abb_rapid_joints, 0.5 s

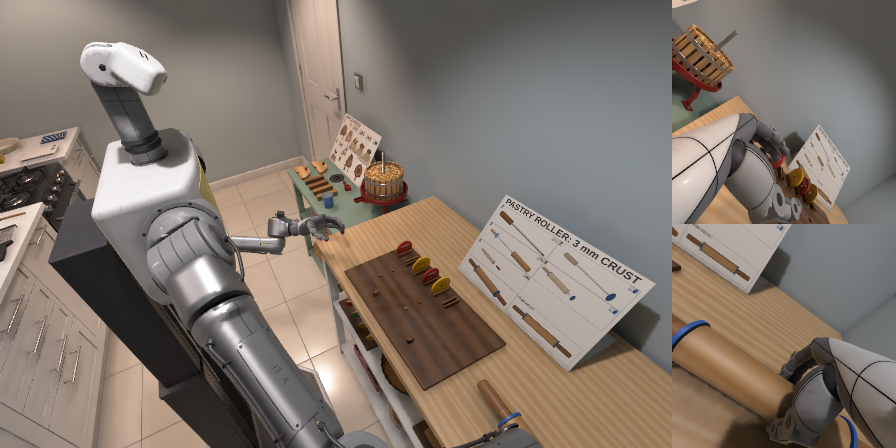R joints 18 68 -42 67 76 -24 5, 569 -691 885, 0 0 -100, 100 -10 0, 49, tips 13 16 134, 26 81 135, 7 81 135, -11 46 60. L joints -18 21 -19 96 -34 26 134, 463 164 984, 31 -95 0, -95 -31 -2, 59, tips 12 -13 134, 25 -88 136, 7 -89 135, -11 -89 132. Torso joints 908. Base. Camera 165 -694 1752, 27 73 -63, 90 -42 -10
T_ROB_R: MoveAbsJ [17.6,68.3,-42.3,67.4,75.7,-23.6,4.6], vmax, fine, tool0;
T_ROB_R: g_MoveTo 48.7;
T_ROB_R: Set_thumb [12.9,16.1,134.1];
T_ROB_R: Set_index [25.5,80.9,135.4];
T_ROB_R: Set_middle [7.5,81.3,135.1];
T_ROB_R: Set_ring [-10.9,46.3,60.1];
T_ROB_L: MoveAbsJ [-18.0,21.1,-19.4,96.4,-33.6,26.2,134.3], vmax, fine, tool0;
T_ROB_L: g_MoveTo 59.3;
T_ROB_L: Set_thumb [12.5,-13.1,133.7];
T_ROB_L: Set_index [24.7,-88.3,135.6];
T_ROB_L: Set_middle [6.8,-88.8,135.0];
T_ROB_L: Set_ring [-10.9,-89.2,131.8];
Set_torso [908.1];
Set_base [0.0,0.0,0.0];

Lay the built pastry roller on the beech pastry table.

T_ROB_R: MoveAbsJ [17.7,68.2,-42.3,67.4,75.7,-23.6,4.6], vmax, fine, tool0;
T_ROB_R: g_MoveTo 54.3;
T_ROB_R: Set_thumb [12.5,12.5,134.1];
T_ROB_R: Set_index [25.7,84.1,135.4];
T_ROB_R: Set_middle [7.2,85.5,135.2];
T_ROB_R: Set_ring [-10.8,46.2,60.4];
T_ROB_L: g_MoveTo 59.5;
T_ROB_L: Set_thumb [12.7,-12.8,133.7];
T_ROB_L: Set_index [24.7,-88.5,135.6];
T_ROB_L: Set_middle [6.7,-88.9,135.0];
T_ROB_L: Set_ring [-10.9,-89.4,131.8];
Set_base [0.1,0.0,0.0];
